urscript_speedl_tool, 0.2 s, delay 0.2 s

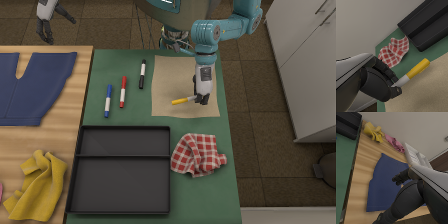R -384 556 548, 0 100 0, -58 0 -82, 96, tips 15 -12 123, 21 106 124, 4 106 125. L 110 628 317, -3 100 -2, -17 1 99, 9, tips 16 -33 124, 21 -57 125, 5 -57 125. Base. Camera 699, 1 93 38, 100 -1 0

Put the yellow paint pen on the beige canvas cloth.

speedl(in_tool([0.000, 0.000, 0.000, 0.00, 0.00, 0.00]), a=5) # right
rq_move(0) # right
set_thumb([0.000, 0.000, 0.000]) # right
set_index([0.000, 0.000, 0.000]) # right
set_middle([0.000, 0.000, 0.000]) # right
speedl(in_tool([0.000, 0.001, 0.073, -0.01, -0.01, 0.03]), a=5) # left
rq_move(255) # left
set_thumb([0.000, 0.000, 0.000]) # left
set_index([0.000, 0.000, 0.000]) # left
set_middle([0.000, 0.000, 0.000]) # left
set_base([0.000, 0.000, 0.00])
